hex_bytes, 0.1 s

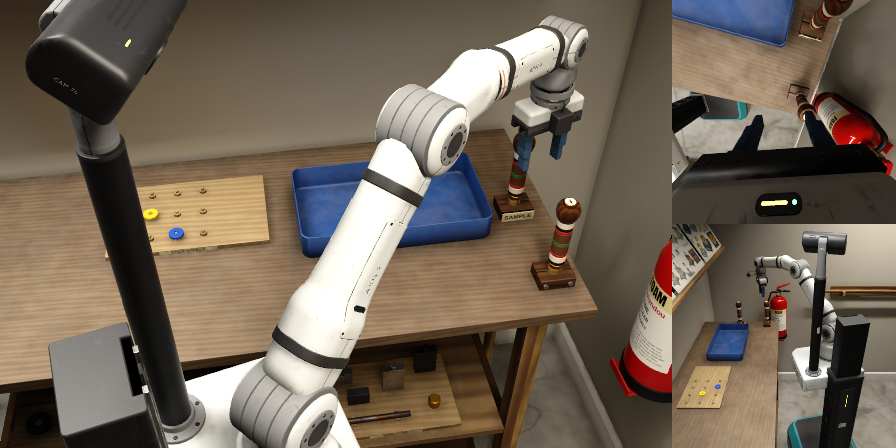R 340 845 1087, 1 100 -1, 89 -1 45, 60. Base. Camera 1138, -1 68 74, 100 2 0

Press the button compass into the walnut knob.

83C7B77E2800800800752800800800
